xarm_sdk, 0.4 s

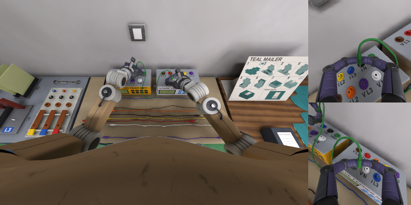R 500 -104 189, 80 33 -50, 49 -84 23, 6, tips 0 -12 129, 0 11 130. L 570 110 196, 84 -23 -50, -41 -86 -30, 6, tips 0 12 130, 0 -11 130. Base. Head 0 63. Camera 77 -1 671, 45 0 -89, 0 -100 0
right.set_servo_cartesian([500.4, -104.0, 188.9, 155.5, -57.0, 50.9])
right.set_gripper_position(38)
right.move_thumb(0.0, -11.7, 129.3)
right.move_index(0.0, 10.6, 130.3)
left.set_servo_cartesian([570.0, 110.3, 195.6, -149.0, -54.7, -51.7])
left.set_gripper_position(42)
left.move_thumb(0.0, 11.5, 129.5)
left.move_index(0.0, -11.3, 130.3)
base.move(0.0, 0.0, 0.0)
head.move(0.0, 63.0)

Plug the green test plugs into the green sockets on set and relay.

right.set_servo_cartesian([542.0, -89.9, 183.7, 179.3, -69.7, 25.7])
right.set_gripper_position(0)
right.move_thumb(0.0, 7.0, 115.4)
right.move_index(0.0, -19.3, 106.3)
left.set_servo_cartesian([608.2, 65.5, 182.0, -179.1, -69.6, -26.1])
left.set_gripper_position(0)
left.move_thumb(0.0, -7.9, 115.2)
left.move_index(0.0, 18.1, 106.0)
base.move(0.2, -0.1, 0.0)
head.move(-0.2, 62.8)
